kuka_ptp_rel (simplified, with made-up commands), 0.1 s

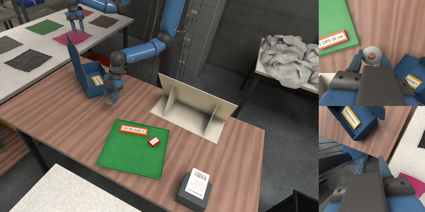R joints 14 11 100 21 -115 -67, 479 -243 228, -1 34 -94, 88 -45 -17, 40. L joints 12 1 93 -4 -77 10, 497 319 121, 27 12 -95, 38 -93 -1, 53. Torso joints 826. Base. Camera 760 1061 863, -45 -55 -70, -84 52 12

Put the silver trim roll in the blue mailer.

R: PTP_REL {A1 -0.02, A2 0.03, A3 -0.05, A4 -0.01, A5 0.02, A6 0.01}
L: PTP_REL {A1 -3.22, A2 -0.73, A3 0.60, A4 0.72, A5 0.27, A6 -1.62}
L: GRIP(52.3)
